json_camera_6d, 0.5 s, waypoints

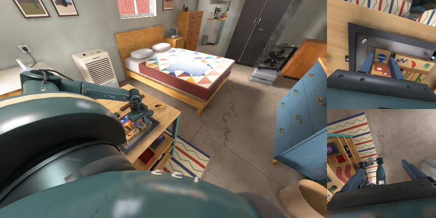R 375 160 199, 0 72 69, 77 44 -46, 110. L -138 91 667, 0 72 69, -63 54 -56, 44. Base. Head 39 44. Camera 572, 0 -72 -69
{"right": {"position": [0.375, 0.160, 0.199], "rotation": [0.636, -0.535, 0.556, 0.772, 0.441, -0.458], "gripper": 0.110}, "left": {"position": [-0.138, 0.091, 0.667], "rotation": [0.774, 0.433, -0.461, -0.633, 0.536, -0.559], "gripper": 0.044}, "base": [0.000, 0.000, 0.000], "head": [0.689, 0.766]}

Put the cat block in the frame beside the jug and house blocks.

{"right": {"position": [0.374, 0.160, 0.199], "rotation": [0.636, -0.535, 0.556, 0.772, 0.441, -0.458], "gripper": 0.110}, "left": {"position": [-0.125, 0.043, 0.661], "rotation": [0.856, 0.354, -0.377, -0.518, 0.593, -0.617], "gripper": 0.054}, "base": [0.000, 0.000, 0.000], "head": [0.689, 0.766]}
